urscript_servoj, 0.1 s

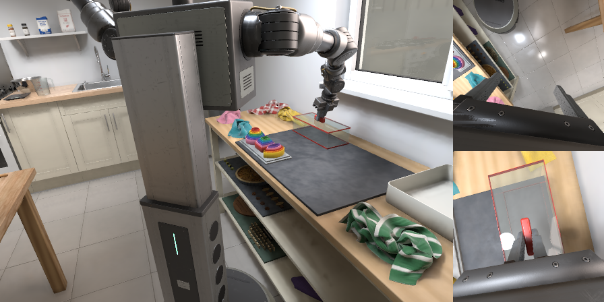R joints 81 25 -125 44 -30 24 -95, 726 -316 116, 30 28 -91, 68 -73 0, 16. L joints -7 132 10 112 -72 38 125, 379 507 499, 0 0 -100, 0 100 0, 110. Torso joints 850. Base. Camera -730 -452 589, 83 38 -40, 39 -92 -8
servoj([1.4185, 0.4284, -2.1813, 0.7692, -0.5185, 0.4264, -1.6510]) # right
rq_move(219) # right
servoj([-0.1243, 2.2989, 0.1803, 1.9584, -1.2618, 0.6627, 2.1811]) # left
rq_move(0) # left
set_torso([0.850])
set_base([0.000, 0.000, 0.0000])

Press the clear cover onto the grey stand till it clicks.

servoj([1.4200, 0.4294, -2.1801, 0.7761, -0.5197, 0.4206, -1.6492]) # right
rq_move(255) # right
servoj([-0.1250, 2.2989, 0.1801, 1.9574, -1.2617, 0.6628, 2.1803]) # left
set_base([0.000, 0.000, 0.0002])
